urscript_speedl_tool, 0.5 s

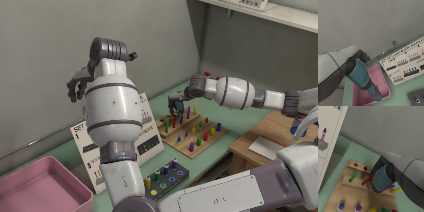R 138 941 1392, 1 100 0, -57 1 82, 8, tips 22 36 153, 24 76 155, 9 54 92. L -192 585 908, 0 100 0, 77 0 -64, 119, tips 22 14 152, 30 -130 154, 6 -130 154. Base. Camera 1050, 3 54 84, 100 -6 0

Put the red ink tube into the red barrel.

speedl(in_tool([0.000, 0.000, 0.002, 0.00, 0.00, 0.00]), a=5) # right
rq_move(254) # right
set_thumb([-0.001, 0.009, 0.000]) # right
set_index([0.001, -0.012, 0.000]) # right
set_middle([0.000, 0.000, 0.000]) # right
speedl(in_tool([0.000, 0.000, 0.000, 0.00, 0.00, 0.00]), a=5) # left
rq_move(0) # left
set_thumb([0.000, 0.000, 0.000]) # left
set_index([0.000, 0.000, 0.000]) # left
set_middle([0.000, 0.000, 0.000]) # left
set_base([0.000, 0.000, 0.000])
